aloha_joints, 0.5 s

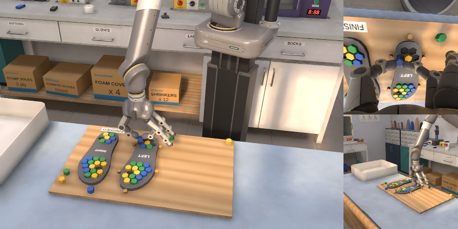R joints 14 51 3 107 -8 28 -130, 557 -91 58, -2 4 -100, -37 93 4, 12, tips 0 -22 158, 30 116 164, 0 14 160, -30 115 164. Torso joints 881. Base. Camera 1385 535 862, -71 -42 -56, -52 86 1
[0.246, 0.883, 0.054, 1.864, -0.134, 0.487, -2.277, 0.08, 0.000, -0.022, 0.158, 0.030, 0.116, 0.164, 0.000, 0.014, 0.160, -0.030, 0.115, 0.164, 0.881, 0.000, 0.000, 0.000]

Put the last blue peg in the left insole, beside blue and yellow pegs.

[0.244, 0.892, 0.053, 1.862, -0.132, 0.478, -2.272, 0.00, 0.000, -0.021, 0.157, 0.030, 0.116, 0.164, 0.000, 0.012, 0.159, -0.030, 0.115, 0.164, 0.881, 0.000, 0.000, 0.000]
